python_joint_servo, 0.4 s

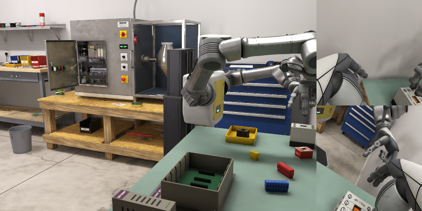R joints -50 135 58 77 159 -85 -77, 548 -410 962, 0 0 -100, 0 100 0, 90, tips 10 -1 134, 26 105 136, 7 104 136, -11 44 71. L joints 99 29 -66 100 -125 58 -57, 554 -244 938, 1 -79 -62, -100 -1 0, 68, tips 9 7 134, 16 -109 135, 7 -47 80, -11 -43 71. Torso joints 461. Base. Camera 536 -1584 1218, -44 87 -22, 89 45 -1
right.servo_j([-0.866, 2.358, 1.005, 1.352, 2.775, -1.489, -1.343])
right.gripper.move(0.090)
right.move_thumb(0.010, -0.001, 0.134)
right.move_index(0.026, 0.105, 0.136)
right.move_middle(0.007, 0.104, 0.136)
right.move_ring(-0.011, 0.044, 0.071)
left.servo_j([1.727, 0.508, -1.146, 1.737, -2.188, 1.004, -0.987])
left.gripper.move(0.068)
left.move_thumb(0.009, 0.007, 0.134)
left.move_index(0.016, -0.109, 0.135)
left.move_middle(0.007, -0.047, 0.080)
left.move_ring(-0.011, -0.043, 0.071)
torso.move(0.461)
base.move(0.000, 0.000, 0.000)

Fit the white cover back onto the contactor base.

right.servo_j([-0.787, 2.344, 1.022, 1.296, 2.775, -1.607, -1.287])
right.gripper.move(0.099)
right.move_thumb(0.010, -0.006, 0.134)
right.move_index(0.026, 0.108, 0.136)
right.move_middle(0.007, 0.109, 0.136)
right.move_ring(-0.011, 0.043, 0.071)
left.servo_j([1.734, 0.542, -1.134, 1.752, -2.153, 1.005, -1.008])
left.move_middle(0.007, -0.047, 0.081)
